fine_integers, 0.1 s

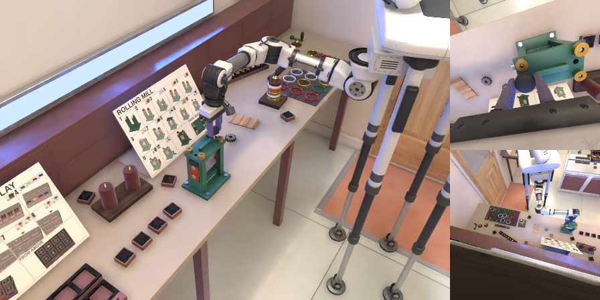R 732 264 222, 2 -1 -100, 40 92 0, 37. Base. Camera 440 1343 1110, 17 -73 -66, -97 -23 0
73239,26420,22230,6391,30547,-54,3670,0,0,0

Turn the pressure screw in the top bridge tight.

73239,26416,22282,14275,27744,88,3254,-1,-11,-1
